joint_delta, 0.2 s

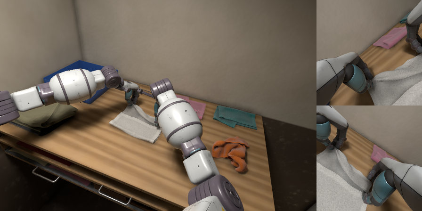R joints 73 19 -51 82 31 -86 46, 841 -32 50, -13 1 -99, 99 -4 -13, 50, tips 21 22 153, 30 93 154, 6 94 154. L joints 78 34 -61 76 46 -56 27, 920 173 44, 8 -2 -100, -97 22 -8, 0, tips 21 -47 153, 30 -68 154, 7 -64 154. Torso joints 516. Base. Camera 118 -246 683, 77 25 -58, 36 -93 9

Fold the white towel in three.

R506491502480514491491501t500500500i500500500m500500500 L504493499484511500484500t505467485i499520491m500511494 B500500500
